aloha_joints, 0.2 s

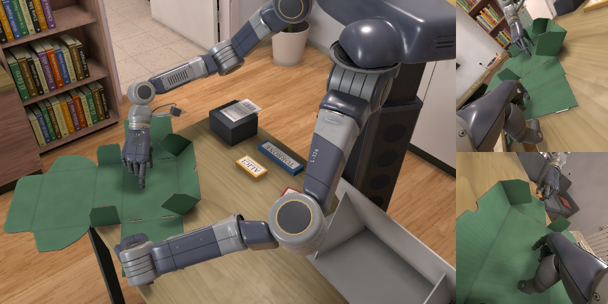R joints 31 44 -67 64 72 -63 -58, 530 -74 17, 0 1 -100, 27 96 1, 50, tips 16 2 124, 15 90 126, 6 44 72, -10 41 64, -21 39 57. L joints 46 62 -93 47 118 -63 -93, 544 240 16, 3 -10 -99, -21 97 -11, 29, tips 16 -17 107, 16 -77 107, 7 -43 74, -10 -40 66, -22 -40 59. Torso joints 587. Base. Camera 447 888 903, -12 -75 -65, -98 17 -1
[0.811, 1.088, -1.625, 0.820, 2.055, -1.106, -1.617, 0.30, 0.016, -0.017, 0.107, 0.016, -0.077, 0.107, 0.007, -0.043, 0.074, -0.010, -0.040, 0.066, -0.022, -0.040, 0.059, 0.533, 0.777, -1.168, 1.109, 1.249, -1.097, -1.009, 0.52, 0.016, 0.002, 0.124, 0.015, 0.090, 0.126, 0.006, 0.044, 0.072, -0.010, 0.041, 0.064, -0.021, 0.039, 0.057, 0.587, 0.000, 0.000, 0.000]

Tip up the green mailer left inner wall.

[0.788, 1.074, -1.617, 0.783, 2.053, -1.104, -1.635, 0.30, 0.017, -0.017, 0.107, 0.016, -0.077, 0.108, 0.007, -0.043, 0.074, -0.010, -0.041, 0.066, -0.021, -0.040, 0.059, 0.526, 0.757, -1.170, 1.064, 1.257, -1.077, -1.056, 0.37, 0.016, 0.008, 0.125, 0.016, 0.087, 0.126, 0.006, 0.044, 0.070, -0.010, 0.041, 0.063, -0.021, 0.039, 0.057, 0.586, 0.000, 0.000, 0.000]
